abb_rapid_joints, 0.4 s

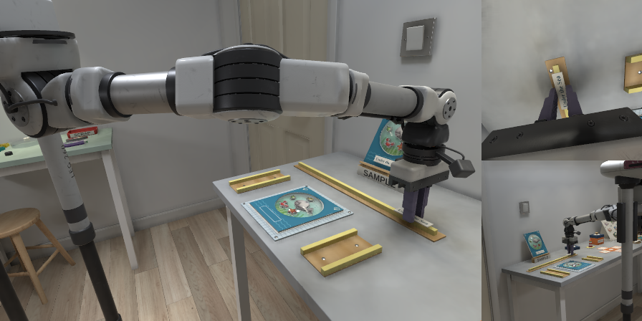R joints 25 93 -109 53 -76 77 94, 913 2 27, 0 -1 -100, -93 -37 0, 17. Torso joints 654. Base. Camera 564 -495 357, 0 94 -34, 100 -3 -8
MoveAbsJ [24.7,93.1,-108.8,52.8,-76.4,77.2,94.2], vmax, fine, tool0;
g_MoveTo 17.4;
Set_torso [654.1];
Set_base [0.0,0.0,0.0];

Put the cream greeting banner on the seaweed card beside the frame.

MoveAbsJ [25.1,94.0,-108.4,53.7,-76.1,77.8,94.5], vmax, fine, tool0;
g_MoveTo 14.7;
Set_base [-0.1,0.0,0.0];
